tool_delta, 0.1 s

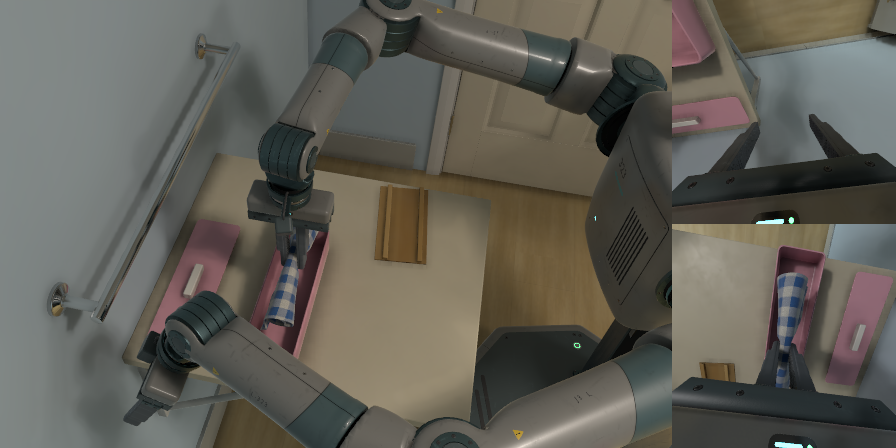R -57 946 682, 0 100 0, -98 0 20, 17. L -273 964 451, -46 88 10, -21 0 -98, 92. Base. Camera 1057, 1 78 63, 100 -2 0

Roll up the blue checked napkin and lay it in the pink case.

R496500500500499500494 L500500500 B500500500
